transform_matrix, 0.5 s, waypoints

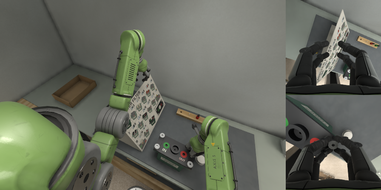R 422 -95 960, 1 0 -100, 64 -77 0, 5, tips 18 -11 147, 18 10 147, -18 8 147, -18 -9 147. L 586 303 1183, 33 6 -94, 34 -94 6, 22, tips 19 19 147, 18 -19 146, -18 -19 147, -18 19 146. Base. Camera 104 37 1635, 60 31 -74, 46 -89 0
right matrix: 0.772 0.635 0.007 0.422 0.635 -0.772 0.000 -0.095 0.006 0.004 -1.000 0.960; gripper: 0.005; thumb: 0.018 -0.011 0.147; index: 0.018 0.010 0.147; middle: -0.018 0.008 0.147; ring: -0.018 -0.009 0.147
left matrix: 0.879 0.342 0.332 0.586 0.341 -0.938 0.064 0.303 0.333 0.057 -0.941 1.183; gripper: 0.022; thumb: 0.019 0.019 0.147; index: 0.018 -0.019 0.146; middle: -0.018 -0.019 0.147; ring: -0.018 0.019 0.146
base: 0.000 0.000 0.000

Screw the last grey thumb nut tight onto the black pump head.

right matrix: 0.978 0.207 0.005 0.422 0.207 -0.978 -0.003 -0.095 0.005 0.004 -1.000 0.960; gripper: 0.000; thumb: 0.018 -0.006 0.145; index: 0.018 0.003 0.145; middle: -0.018 0.005 0.145; ring: -0.018 -0.004 0.144
left matrix: 0.879 0.342 0.332 0.586 0.341 -0.938 0.064 0.302 0.333 0.057 -0.941 1.183; thumb: 0.018 0.019 0.146; middle: -0.018 -0.020 0.146
